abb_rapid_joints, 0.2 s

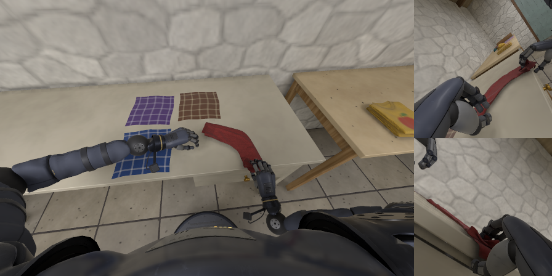R joints 10 59 -90 113 -86 -85 126, 354 -238 794, 83 2 -55, 55 2 83, 41, tips 15 20 124, 21 76 125, 4 75 126, -13 73 122, -28 75 109. L joints 55 52 -87 113 96 -9 -37, 445 23 878, 17 -50 -85, -29 80 -53, 8, tips 15 -35 124, 21 -58 125, 4 -58 125, -12 -59 122, -28 -61 109. Torso joints 693. Base. Head -5 55. Camera 122 -6 1394, 57 -5 -82, -9 -100 0
T_ROB_R: MoveAbsJ [9.8,59.3,-90.1,113.4,-85.8,-85.0,125.8], vmax, fine, tool0;
T_ROB_R: g_MoveTo 40.8;
T_ROB_R: Set_thumb [15.2,20.0,124.3];
T_ROB_R: Set_index [21.4,76.2,125.4];
T_ROB_R: Set_middle [4.0,75.3,125.6];
T_ROB_R: Set_ring [-12.6,73.4,121.7];
T_ROB_R: Set_little [-27.9,74.9,109.2];
T_ROB_L: MoveAbsJ [55.3,51.8,-87.1,113.3,95.8,-9.4,-37.1], vmax, fine, tool0;
T_ROB_L: g_MoveTo 7.9;
T_ROB_L: Set_thumb [14.9,-35.3,124.0];
T_ROB_L: Set_index [20.8,-58.1,125.2];
T_ROB_L: Set_middle [3.8,-58.3,124.9];
T_ROB_L: Set_ring [-12.3,-58.7,121.6];
T_ROB_L: Set_little [-27.8,-61.1,109.2];
Set_torso [693.4];
Set_base [0.0,0.0,0.0];
Set_head [-5.0,55.0];

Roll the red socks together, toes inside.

T_ROB_R: MoveAbsJ [10.4,58.0,-92.0,110.7,-88.9,-88.5,127.5], vmax, fine, tool0;
T_ROB_R: g_MoveTo 19.6;
T_ROB_R: Set_thumb [16.2,37.0,121.3];
T_ROB_R: Set_index [20.4,68.2,124.4];
T_ROB_R: Set_middle [4.0,72.1,124.9];
T_ROB_R: Set_ring [-12.6,70.4,121.7];
T_ROB_R: Set_little [-27.9,73.6,109.2];
T_ROB_L: Set_thumb [14.8,-35.3,124.0];
T_ROB_L: Set_middle [3.8,-58.4,125.1];
T_ROB_L: Set_little [-27.8,-61.1,109.3];
